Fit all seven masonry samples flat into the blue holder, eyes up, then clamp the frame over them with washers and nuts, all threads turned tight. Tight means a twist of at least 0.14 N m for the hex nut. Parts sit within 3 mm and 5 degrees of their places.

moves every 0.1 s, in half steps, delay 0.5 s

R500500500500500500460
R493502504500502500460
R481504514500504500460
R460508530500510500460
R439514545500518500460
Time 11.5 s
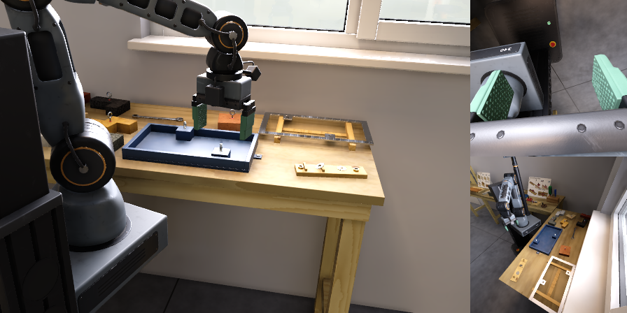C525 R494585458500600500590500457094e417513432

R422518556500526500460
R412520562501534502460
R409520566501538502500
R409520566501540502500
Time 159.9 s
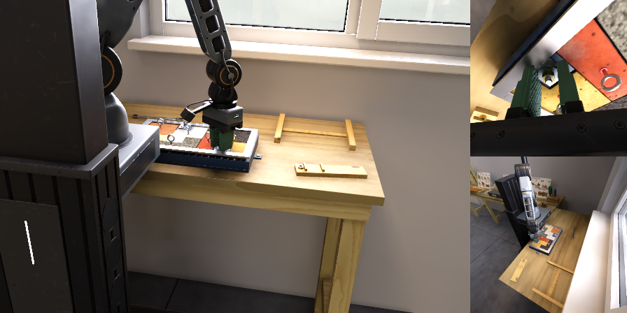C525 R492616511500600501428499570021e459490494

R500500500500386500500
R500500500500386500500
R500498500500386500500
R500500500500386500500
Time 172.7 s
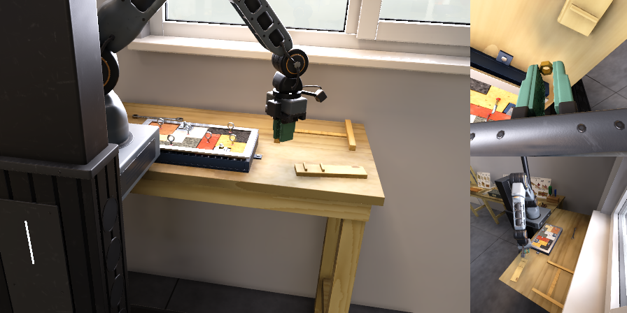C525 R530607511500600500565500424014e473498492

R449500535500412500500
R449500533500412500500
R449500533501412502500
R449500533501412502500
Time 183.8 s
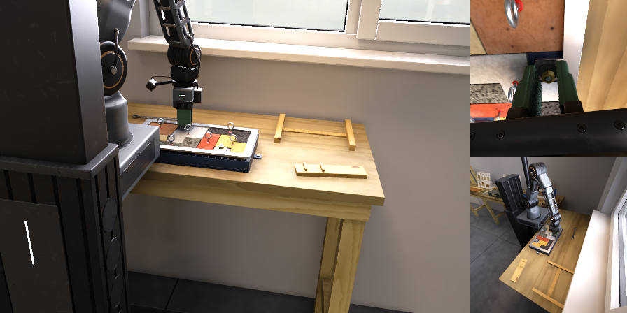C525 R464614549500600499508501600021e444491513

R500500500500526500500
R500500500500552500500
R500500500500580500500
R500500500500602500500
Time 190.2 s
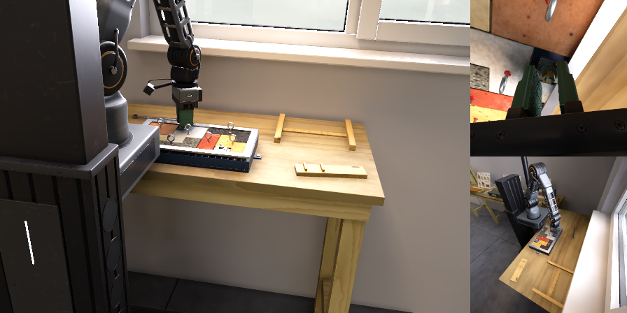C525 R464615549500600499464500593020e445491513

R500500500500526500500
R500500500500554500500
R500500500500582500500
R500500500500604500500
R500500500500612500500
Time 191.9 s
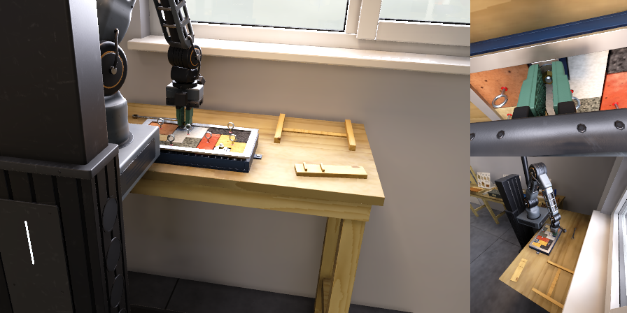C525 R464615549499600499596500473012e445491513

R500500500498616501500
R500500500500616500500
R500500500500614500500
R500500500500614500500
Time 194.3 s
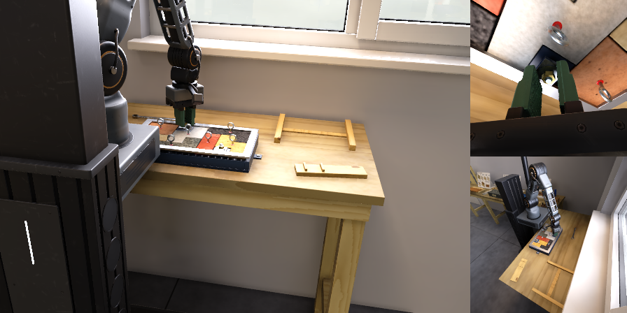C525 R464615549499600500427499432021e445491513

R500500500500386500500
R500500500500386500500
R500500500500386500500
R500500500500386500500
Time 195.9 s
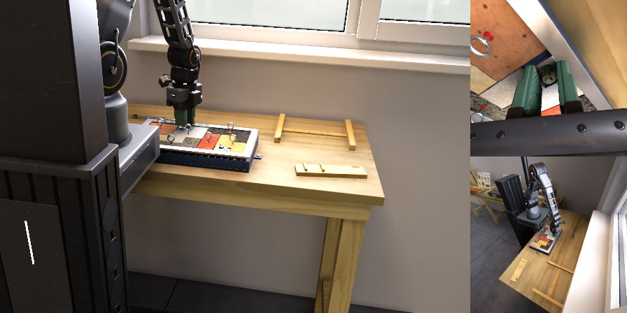C525 R464615549500600500547500588021e445491513

hold
hold
hold
R500500500500500500479
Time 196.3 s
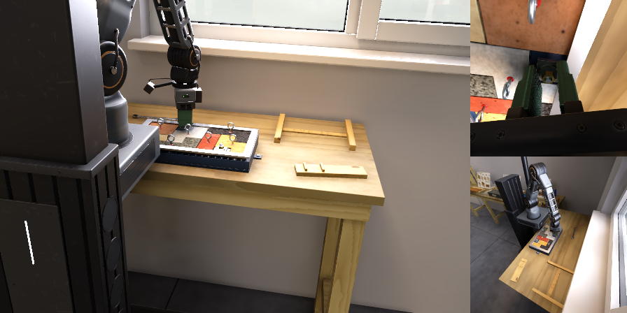C525 R464615549500600499475500597021e445491513

hold
hold
hold
hold
hold
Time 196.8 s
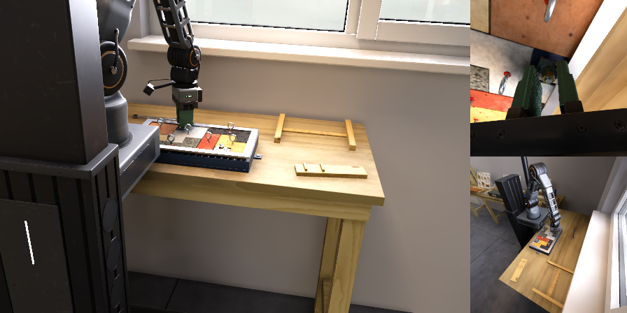C525 R464615549500600499465500594021e445491513

R500500500500514500500
R500500500500540500500
R500500500500568500500
R500500500500594500500
R500500500500610500500
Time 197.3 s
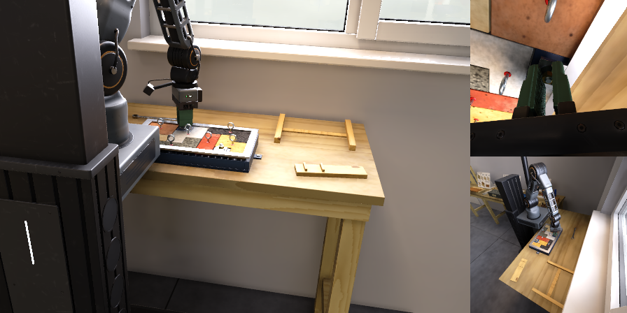C525 R464615549500600499464500593012e445491513

R500500500500614500500
R500500500500614500500
R500500500500614500500
R500500500500614500500
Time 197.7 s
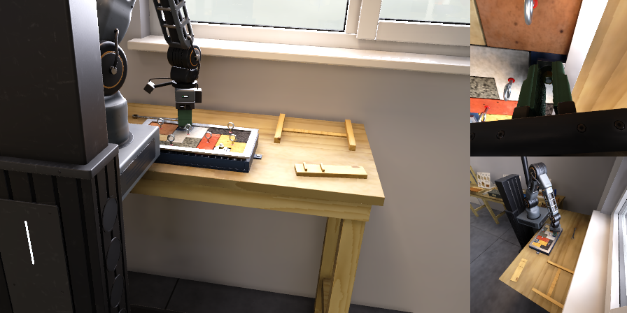C525 R464615549500600499493501600012e445491513

R500500500498614501500
R500500500498614501500
R500500500500614500500
R500500500500614500500
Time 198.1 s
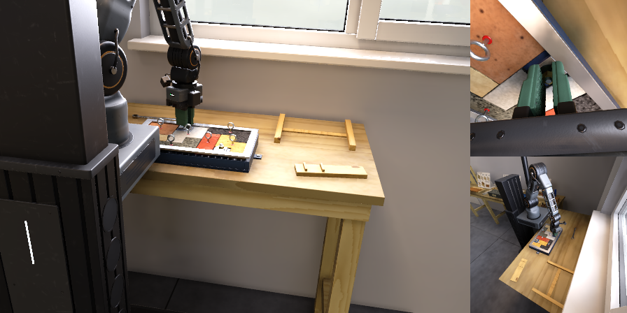C525 R464615549500600500570500572012e445491513

R500500500500614500500
R500500500500614500500
R500500500500614500500
R500500500500614500500
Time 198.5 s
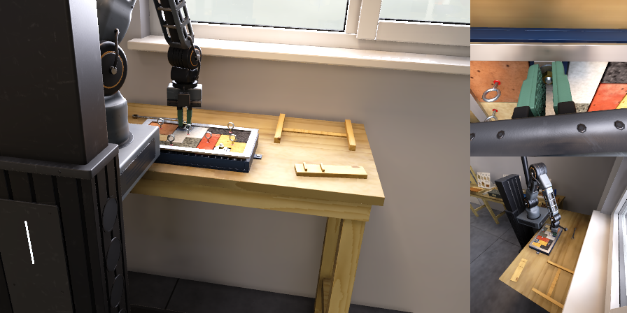C525 R464615549499600499600501493012e445491513

R500500500500614500500
R500500500500614500500
R500500500500612500500
R500500500498612501500
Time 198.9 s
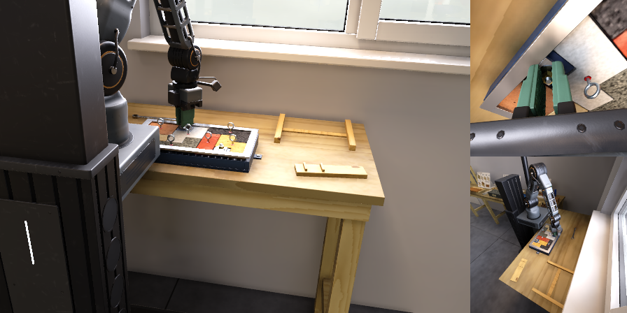C525 R464615549499600500559500420012e445491513

R500500500498616501500
R500500500500614500500
R500500500500614500500
R500500500500602500500
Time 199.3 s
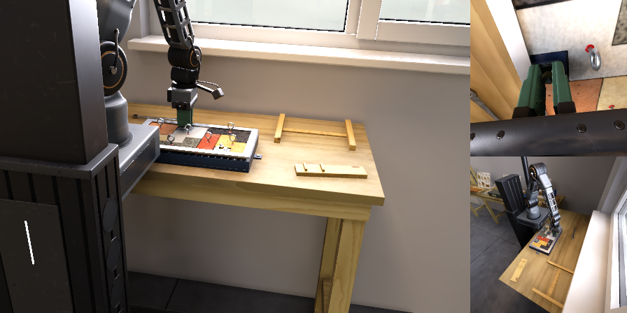C525 R464615549499600500477500403012e445491513

R500500500500580500500
R500500500500554500510
R500500500500524500509
hold
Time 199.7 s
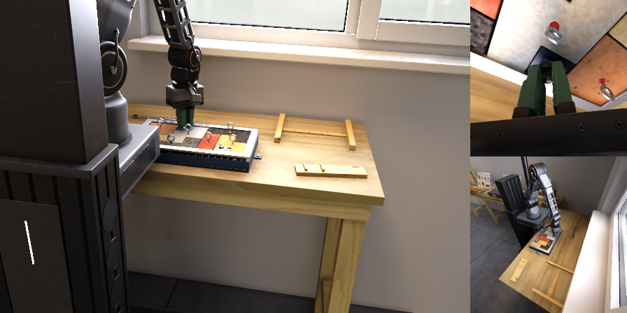C525 R464615549499600500412499453012e445491513

hold
hold
hold
R500500500500486500500
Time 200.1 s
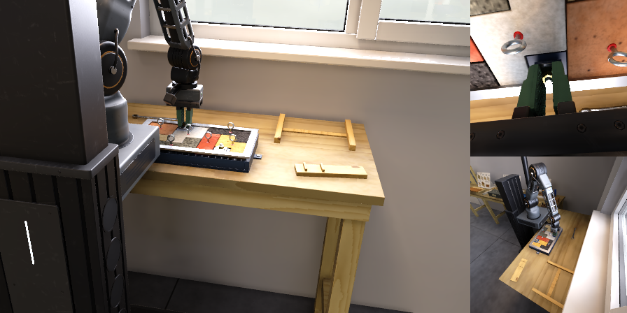C525 R464615549499600500401499513012e445491513

R500500500500462500500
R500500500500432500500
R500500500500404500500
R500500500500390500500
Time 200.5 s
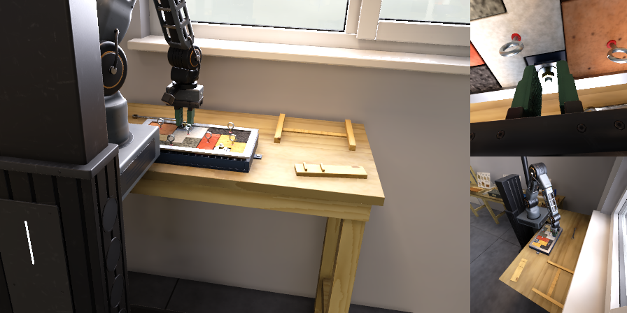C525 R464615549499600500401499516021e445491513

R500500500500388500500
R500500500500386500500
R500500500500386500500
R500500500500386500500
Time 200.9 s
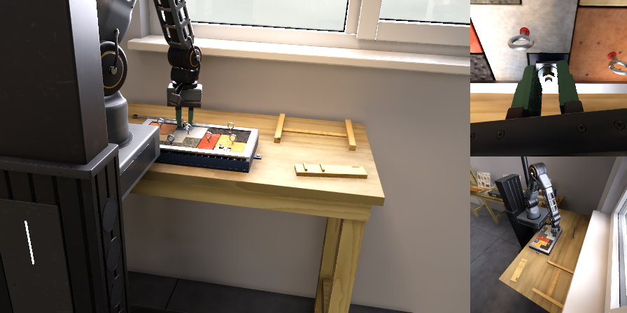C525 R464615549499600500401499487021e445491513

R500500500500386500500
R500500500501386502500
R500500500501386502500
R500500500500386500500
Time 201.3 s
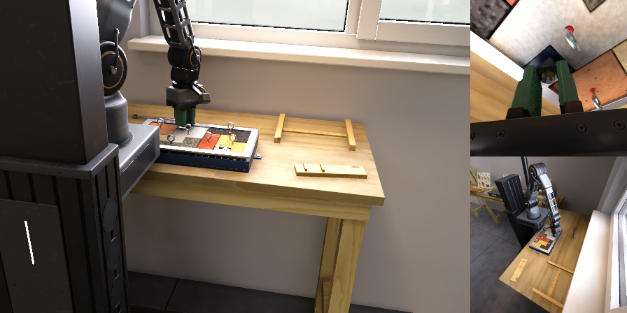C525 R464615549499600500444499417021e445491513

R500500500500386500500
R500500500500386500500
R500500500500386500500
R500500500500386500500
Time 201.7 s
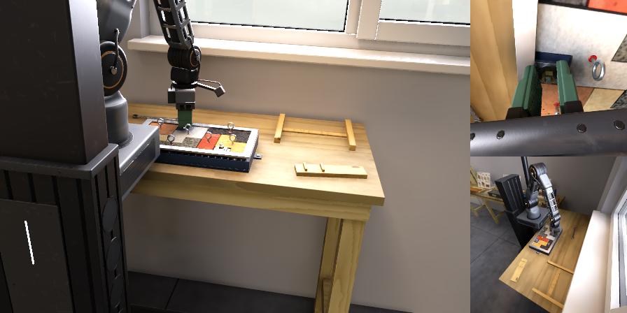C525 R464615549499600499527500404021e445491513

R500500500500386500500
R500500500500388500500
R500500500501386502500
R500500500501386502500
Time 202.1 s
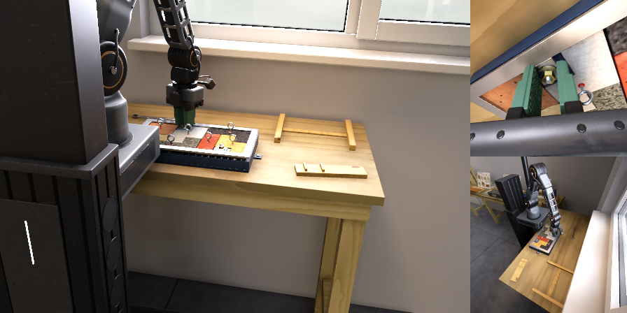C525 R464615549499600499591500458021e445491514

R500500500500386500500
R500500500502386499500
R500498500502386499500
R500498500500398500500
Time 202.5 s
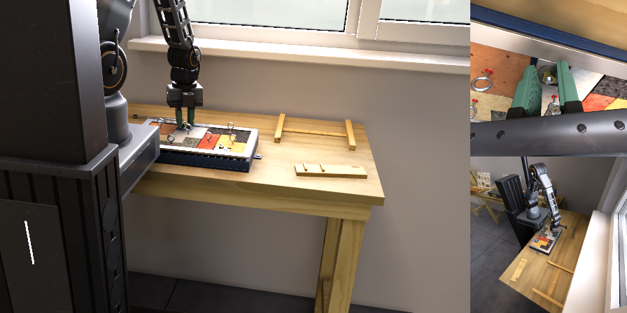C525 R464615549500600499591500541021e445491514

R500500500500418500500
R500500500500446500500
hold
R500500500500496500500
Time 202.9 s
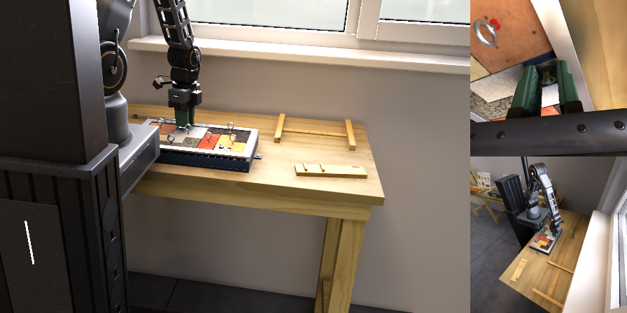C525 R464615549500600500527501596021e445491514

hold
R500500500500500500500
R500500500500500500479
hold
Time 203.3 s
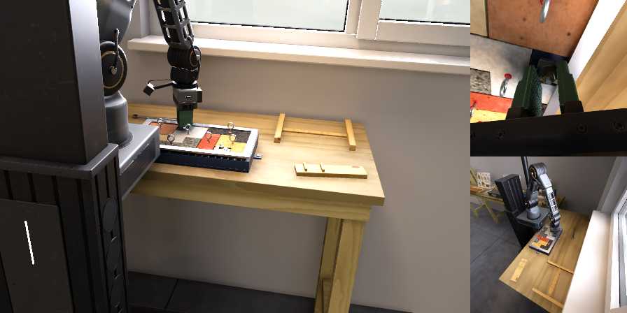C525 R464615549500600500466500594021e445491513

hold
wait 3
R500500500500514500500
R500500500500540500500
R500500500500568500500
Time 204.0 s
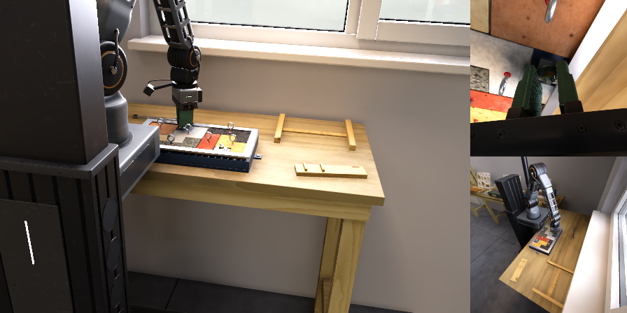C525 R464615549500600500464500593017e445491513

R500500500500594500500
R500500500500610500500
R500500500500614500500
R500500500500614500500
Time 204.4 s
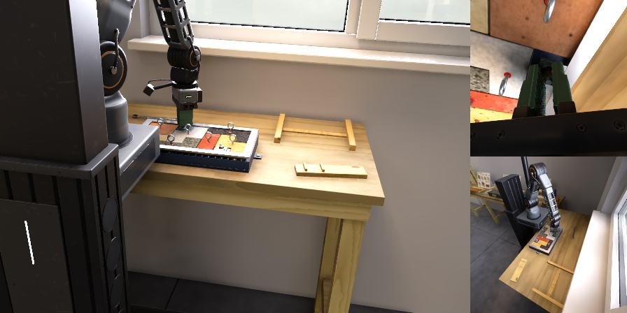C525 R464615549500600500468500595012e445491513

R500500500500614500500
R500500500498614501500
R500500500498614501500
R500500500500614500500
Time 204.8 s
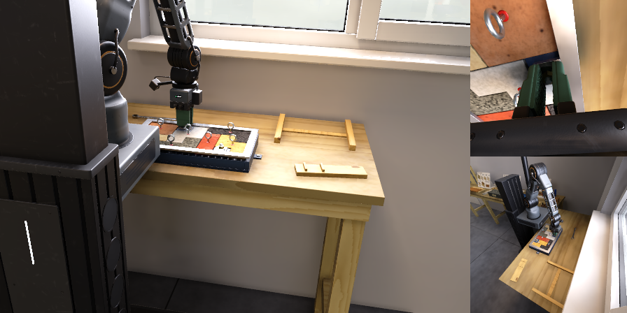C525 R464615549500600500533500594012e445491513

R500500500500614500500
R500500500500614500500
R500500500500614500500
R500500500500614500500
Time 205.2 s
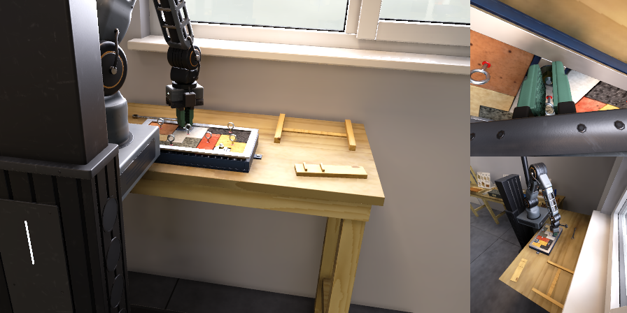C525 R464615549500600499593500536012e445491514

R500500500500614500500
R500500500500614500500
R500500500500614500500
R500500500500614500500
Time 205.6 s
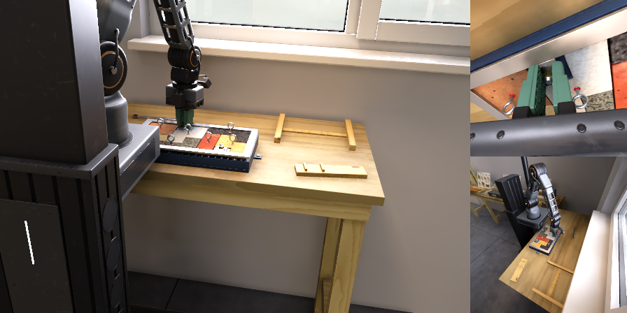C525 R464615549499600499588500453012e445491514

R500500500500614500500
R500500500500614500500
R500500500500614500500
R500500500500614500500
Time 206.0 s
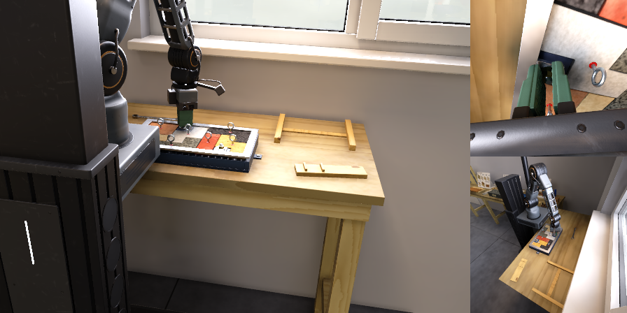C525 R464615549499600499521500402012e445491514

R500500500500614500500
R500500500500604500500
R500500500500582500500
R500500500500554500510
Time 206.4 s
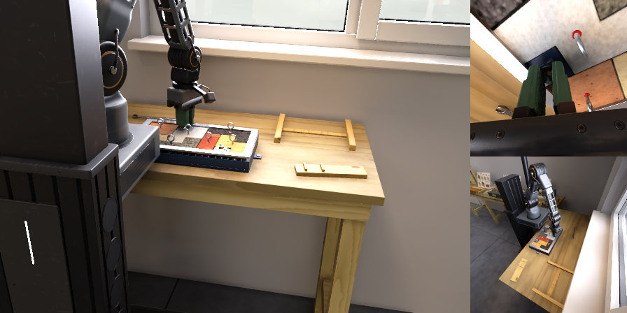C525 R464616549499600500439499420012e445491513

R500500500500524500509
hold
hold
R500500500500484500500
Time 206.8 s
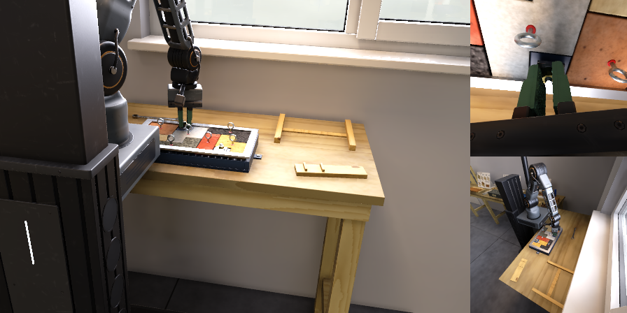C525 R464616549499600500400499491012e445491513

R500500500500460500500
R500500500500432500500
R500500500500406500500
R500500500500390500500
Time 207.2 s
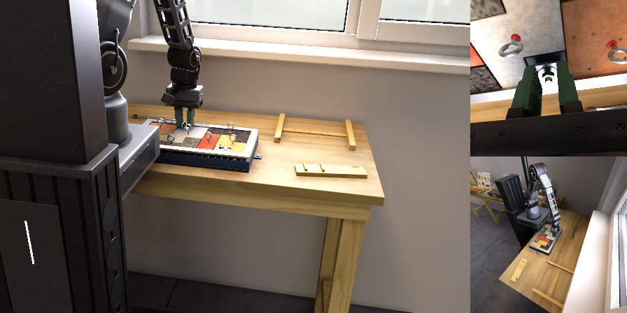C525 R464616549500600500401500516022e445491513

R500500500500386500500
R500500500500386500500
R500500500500386500500
R500500500500386500500
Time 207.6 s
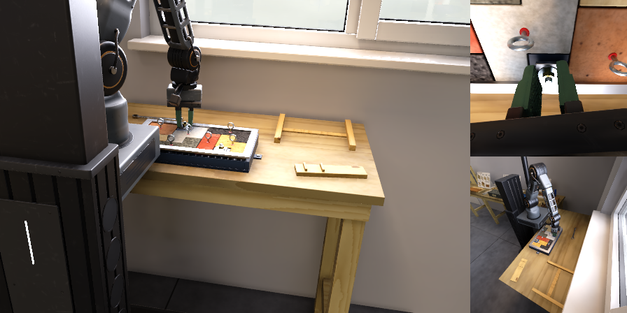C525 R464616549500600500401500487021e445491513

R500500500500386500500
R500500500500386500500
R500500500500386500500
R500500500500386500500
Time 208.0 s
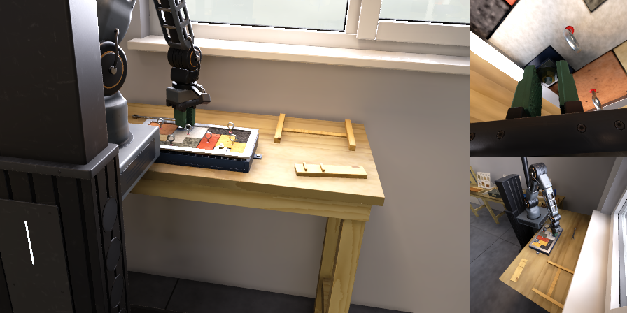C525 R464616549499600500444500417021e445491514

R500500500500386500500
R500500500500386500500
R500500500500386500500
R500500500500386500500
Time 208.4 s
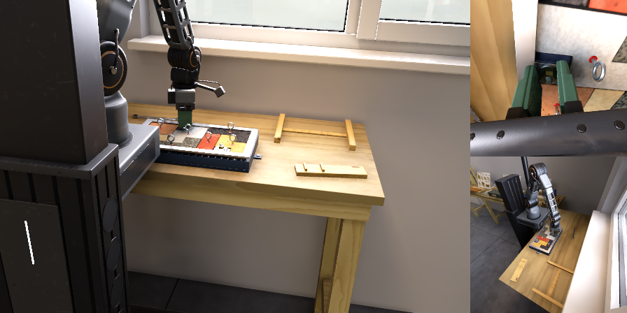C525 R464616549499600500526500404021e445491514

R500500500500386500500
R500500500500384500500
R500500500500386500500
R500500500500386500500
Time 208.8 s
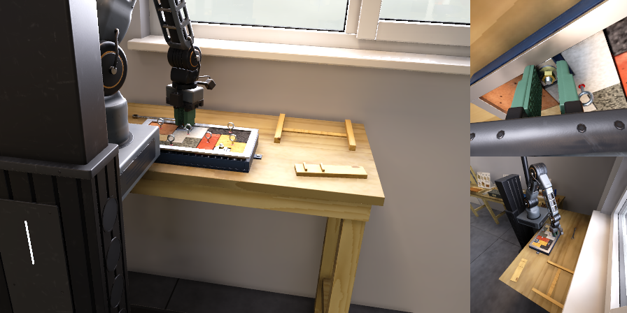C525 R464616549500600500591500458021e445491514

R500500500500386500500
R500500500500386500500
R500500500500386500500
R500500500500398500500
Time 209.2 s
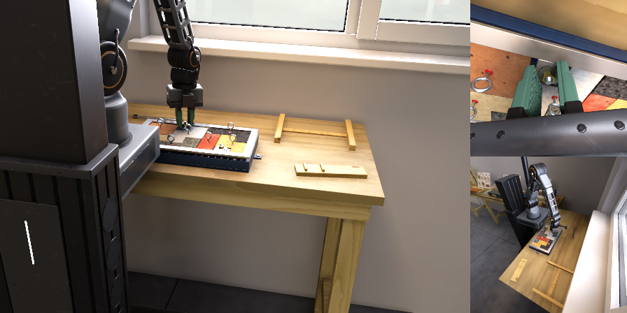C525 R464616549500600500591501542021e445491514

R500500500500418500500
R500500500500448500500
R500500500500478500500
hold
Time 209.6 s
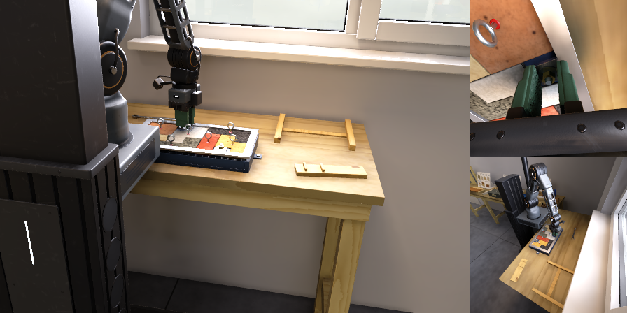C525 R464616549500600499527501596021e445491514

hold
R500498500500500500479
hold
R500500500
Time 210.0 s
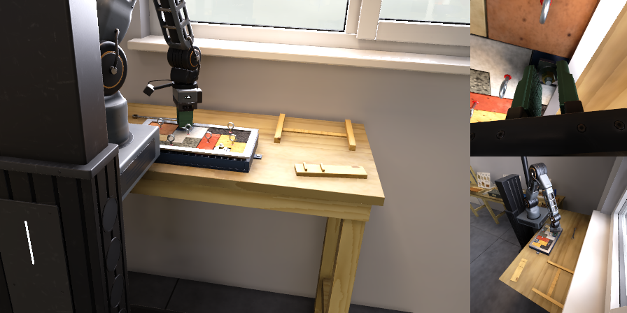C525 R464616549500600499466501594021e445491514

hold
hold
hold
R500500500500504500500
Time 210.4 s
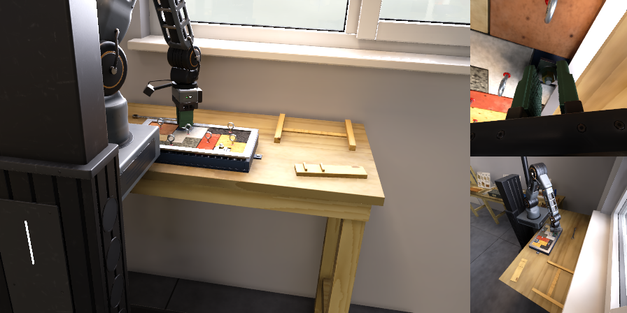C525 R464616549500600499464501593021e445491514

R500500500500526500500
R500500500500554500500
R500500500500582500500
R500500500500604500500
R500500500500612500500
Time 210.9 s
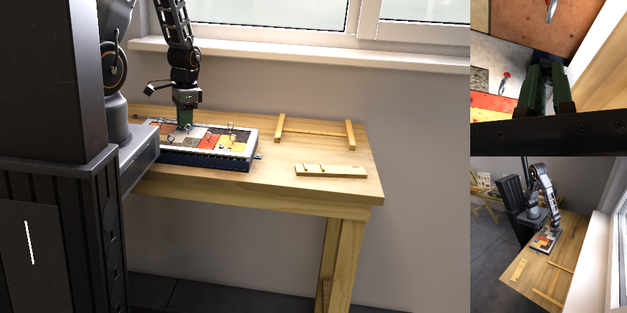C525 R464616549500600499464501593012e445491514

R500500500500614500500
R500500500500614500500
R500500500500614500500
R500500500500614500500
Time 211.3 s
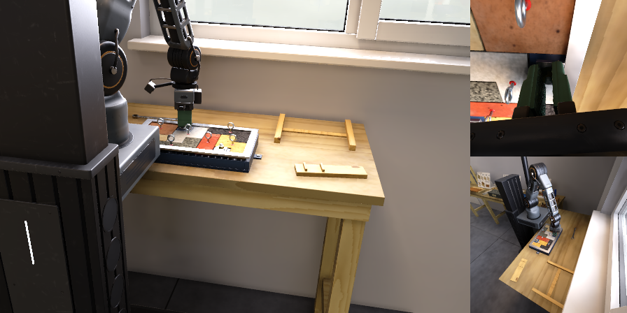C525 R464616549500600499502501600012e445491514

R500500500500614500500
R500500500498614501500
R500500500498614501500
R500500500500614500500
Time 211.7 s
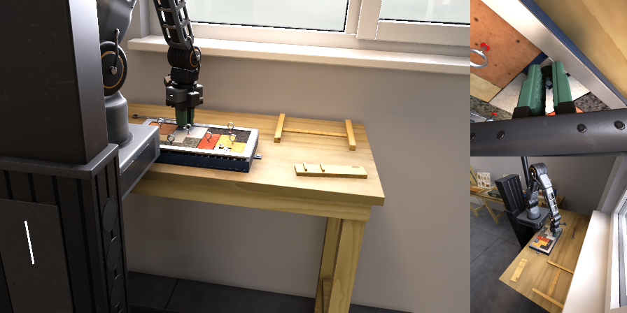C525 R464616549500600500577501564012e445491514

R500500500500614500500
R500500500500614500500
R500500500500614500500
R500500500500614500500
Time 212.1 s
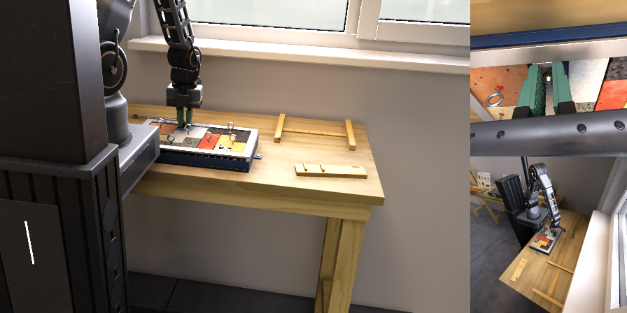C525 R464616549500600499599500483012e445491514

R500500500500614500500
R500500500500614500500
R500500500500614500500
R500500500500614500500
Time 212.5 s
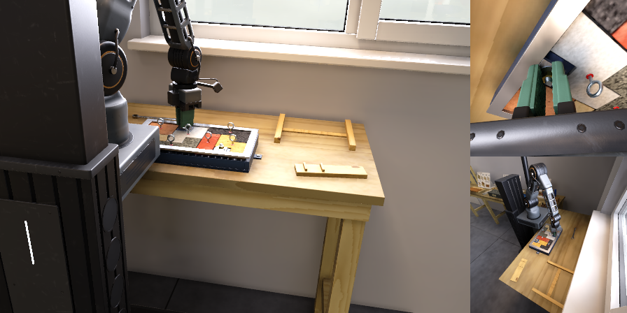C525 R464616549499600499551500414012e445491514

R500500500500614500500
R500500500500614500500
R500500500500610500500
R500500500500592500500
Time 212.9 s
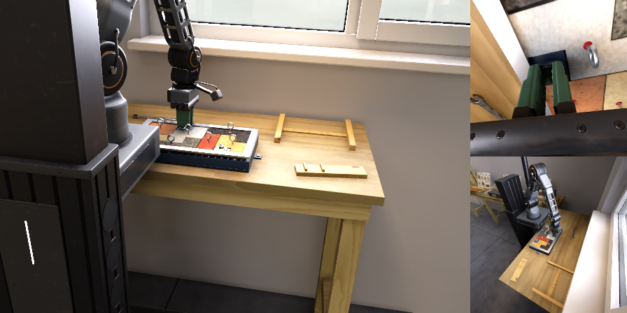C525 R464616549499600500468499405012e445491514

R500500500500570500510
R500500500500538500509
hold
hold
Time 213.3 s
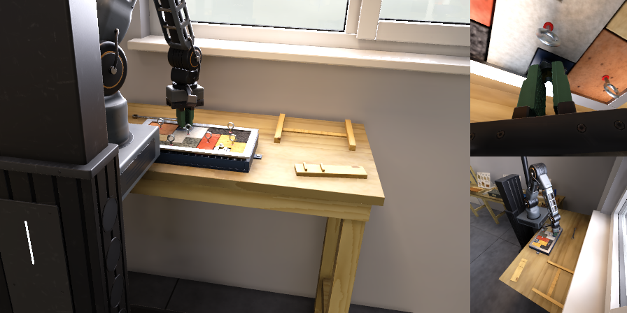C525 R464616549499600500407499463012e445491514

hold
hold
R500500500500496500500
R500500500500476500500
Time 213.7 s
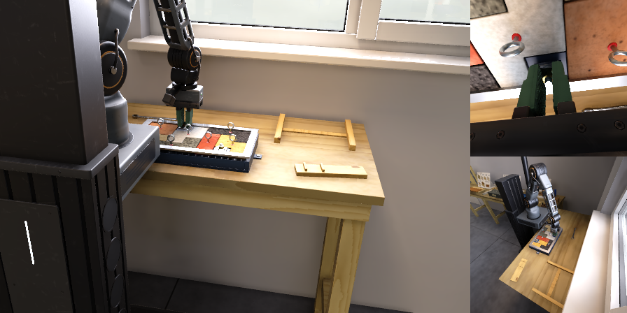C525 R464616549499600500401499514012e445491514

R500500500500450500500
R500500500500422500500
R500500500500402500500
R500500500500394500500
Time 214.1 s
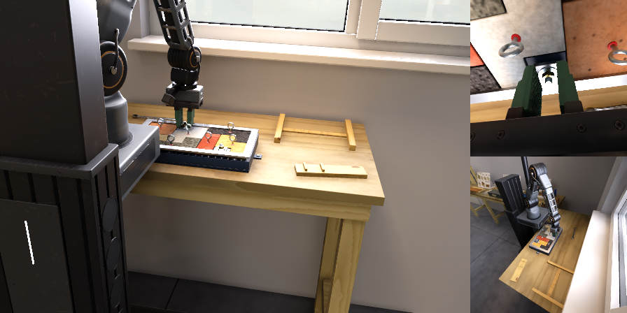C525 R464616549499600500401499515021e445491514

R500500500500392500500
R500500500500392500500
R500500500500390500500
R500500500500392500500
